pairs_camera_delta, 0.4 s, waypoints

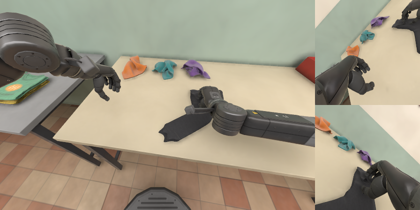R 208 -25 506, 7 20 98, 13 -97 19, 30, tips 15 24 124, 21 69 125, 4 69 125, -13 69 121, -28 70 109. L -172 -44 392, -1 66 75, -39 69 -61, 37, tips 15 -21 124, 21 -72 125, 4 -73 125, -13 -73 121, -28 -75 109. Base. Head 0 34. Camera 399, 0 -66 -75

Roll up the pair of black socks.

R: position x=-4 y=+17 z=-21 rotation rx=-8.4 ry=-0.7 rz=+0.6 grip=-1 thumb thumb_x=+0 thumb_y=+1 thumb_z=+0 index index_x=+0 index_y=-1 index_z=+0 middle middle_x=+0 middle_y=+1 middle_z=+0 ring ring_x=+0 ring_y=+0 ring_z=+0 little little_x=+0 little_y=+0 little_z=+0 | L: position x=+0 y=+0 z=+0 grip=+1 thumb thumb_x=+0 thumb_y=+0 thumb_z=+0 middle middle_x=+0 middle_y=+1 middle_z=-1 ring ring_x=+0 ring_y=+0 ring_z=+0 little little_x=+0 little_y=+0 little_z=+0 | base forward=+0 left=+0 turn_left=+0.0 | head pan=-0.1 tilt=+0.0
